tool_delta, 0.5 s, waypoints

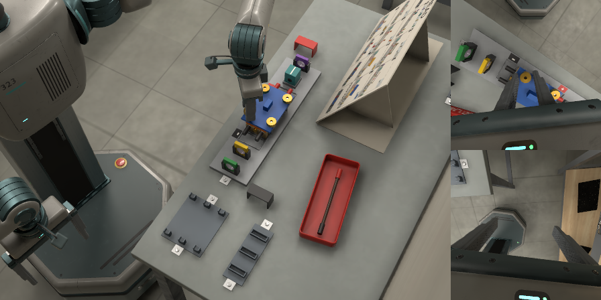R -418 1174 456, 0 100 0, -69 0 -72, 128. L -4 1246 869, 0 100 0, -17 0 99, 33. Base. Camera 2198, -4 86 52, 100 5 0

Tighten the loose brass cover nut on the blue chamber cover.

R500500500 L501500500500499398500 B500500500
